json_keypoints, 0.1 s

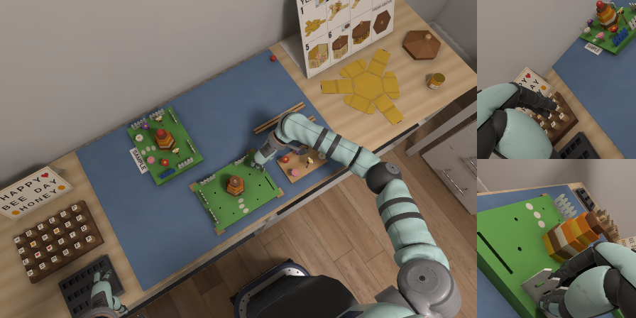R 556 -157 48, 6 10 -99, -8 99 10, 0, tips 13 34 104, 20 45 105, 6 44 106. L 419 353 251, 0 0 -100, -100 0 0, 81, tips 13 10 103, 18 -89 104, 3 -89 105. Base. Camera 304 80 1098, 27 -17 -95, -52 -85 0
{"right": {"points": [549.0, -168.8, 167.4, 557.0, -166.7, 47.3, 555.5, -146.9, 49.2], "thumb": [12.8, 33.9, 104.3], "index": [19.6, 45.1, 105.2], "middle": [5.9, 44.0, 105.7]}, "left": {"points": [418.8, 353.2, 370.9, 368.3, 352.9, 251.0, 468.9, 353.1, 250.8], "thumb": [12.7, 10.3, 103.3], "index": [17.8, -89.0, 104.3], "middle": [3.4, -89.5, 105.3]}, "base": [0.0, 0.0, 0.000]}

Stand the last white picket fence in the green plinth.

{"right": {"points": [551.3, -168.0, 164.9, 556.0, -165.5, 44.6, 554.5, -145.2, 46.7], "thumb": [13.0, 46.9, 99.3], "index": [18.7, 39.1, 103.2], "middle": [4.9, 36.8, 101.9]}, "left": {"points": [418.7, 352.9, 371.1, 368.2, 352.6, 251.1, 468.8, 352.8, 251.0]}}
